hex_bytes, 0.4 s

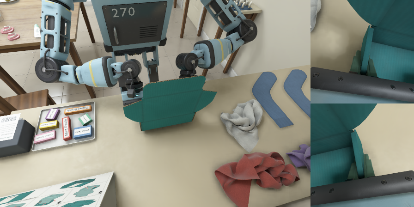R -52 580 351, 13 81 -57, -97 0 -22, 9. L 162 582 401, 12 82 -56, -98 -1 -22, 9. Base. Camera 627, 2 80 60, 100 -2 0

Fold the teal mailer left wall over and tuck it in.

9FD82E9088088097E0F029EC82D90780A7F57F7EF2800800800
